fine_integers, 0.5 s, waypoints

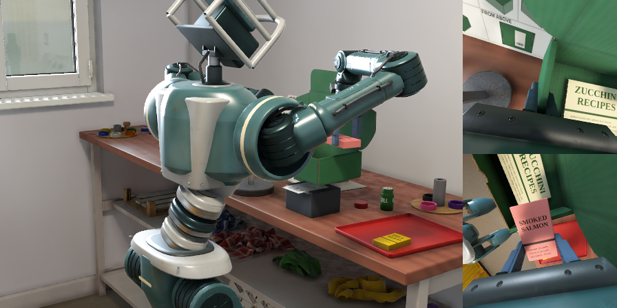R 426 -36 236, -1 -1 -100, 99 -10 -1, 57. L 448 222 135, 51 -1 -86, -2 -100 0, 9. Base. Camera -773 -1261 577, 55 81 -22, 83 -56 1
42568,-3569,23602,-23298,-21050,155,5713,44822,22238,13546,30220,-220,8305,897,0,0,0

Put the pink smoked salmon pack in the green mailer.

43496,5682,19306,-22298,-22085,15,5479,44796,22235,13595,30146,-188,8295,23,-3,-3,0
